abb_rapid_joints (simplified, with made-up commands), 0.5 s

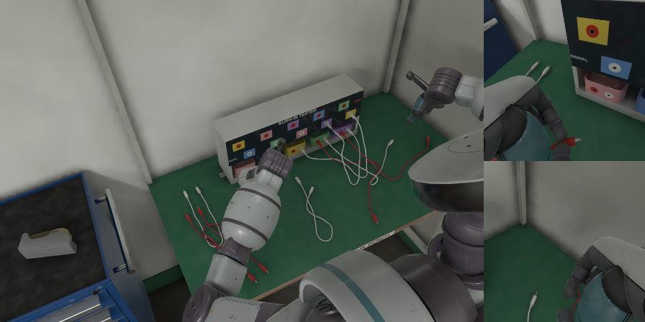R joints 42 77 -40 111 47 -78 110, 619 -532 213, 21 26 -94, 34 -92 -17, 6, tips 24 39 134, 26 78 135, 9 54 93. L joints 47 22 -50 100 14 -96 104, 696 30 86, 10 -34 -93, -63 -74 21, 0, tips 24 -45 133, 27 -69 136, 8 -55 86. Torso joints 554. Base. Camera -124 405 1190, 64 -25 -73, -43 -90 -8
T_ROB_R: MoveAbsJ [42.3,76.6,-40.4,110.8,46.7,-78.2,109.7], v10, fine, tool0;
T_ROB_R: g_MoveTo 6.4;
T_ROB_R: Set_thumb [23.5,38.9,133.5];
T_ROB_R: Set_index [26.2,77.5,135.5];
T_ROB_R: Set_middle [8.9,54.0,93.0];
T_ROB_L: MoveAbsJ [46.9,21.7,-50.4,99.8,14.2,-96.2,104.4], v10, fine, tool0;
T_ROB_L: g_MoveTo 0.0;
T_ROB_L: Set_thumb [24.2,-45.3,133.1];
T_ROB_L: Set_index [27.2,-69.2,135.8];
T_ROB_L: Set_middle [8.4,-54.6,85.6];
Set_torso [553.8];
Set_base [0.0,0.0,0.0];

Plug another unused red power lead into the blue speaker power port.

T_ROB_R: g_MoveTo 6.9;
T_ROB_R: Set_thumb [23.5,38.2,133.3];
T_ROB_R: Set_index [26.0,77.8,135.4];
T_ROB_R: Set_middle [8.9,54.1,92.7];
T_ROB_L: MoveAbsJ [54.4,9.3,-48.9,87.1,16.5,-108.4,130.7], v200, fine, tool0;
T_ROB_L: g_MoveTo 0.3;
T_ROB_L: Set_thumb [26.3,-55.5,128.2];
T_ROB_L: Set_index [29.2,-59.3,129.8];
T_ROB_L: Set_middle [8.5,-54.6,83.9];
Set_base [-0.1,0.0,0.0];
